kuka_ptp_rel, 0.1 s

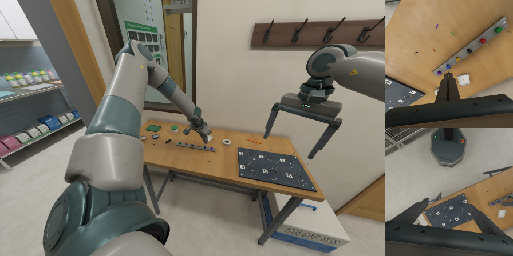R joints 105 1 -81 75 -78 102 -103, 594 99 314, 0 0 -100, 0 100 0, 128. L joints -45 132 4 106 83 -18 52, 628 496 70, 42 0 -91, 0 100 0, 2. Torso joints 714. Camera 116 69 609, 56 62 -55, 74 -68 0

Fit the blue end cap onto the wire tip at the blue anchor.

L: GRIP(0.0)
